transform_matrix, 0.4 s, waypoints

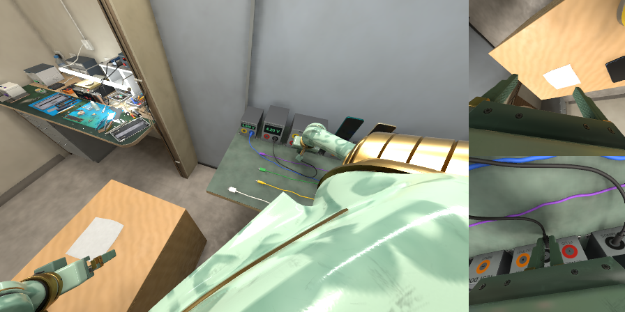R 286 -647 45, 21 -35 -91, 86 50 0, 11. L 373 239 144, 40 -9 -91, 19 98 -1, 110. Base. Head -40 51. Camera 97 -49 660, 48 -40 -78, -64 -77 0
right matrix: -0.459 0.864 0.208 0.286 0.788 0.504 -0.354 -0.647 -0.411 0.002 -0.912 0.045; gripper: 0.011
left matrix: -0.896 0.190 0.400 0.373 0.170 0.982 -0.086 0.239 -0.409 -0.009 -0.912 0.144; gripper: 0.110
base: 0.000 0.000 0.000
head: -0.691 0.894

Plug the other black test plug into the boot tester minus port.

right matrix: -0.460 0.863 0.207 0.287 0.788 0.505 -0.352 -0.650 -0.409 0.001 -0.913 0.045; gripper: 0.000
left matrix: -0.897 0.190 0.400 0.373 0.170 0.982 -0.086 0.239 -0.409 -0.009 -0.912 0.144
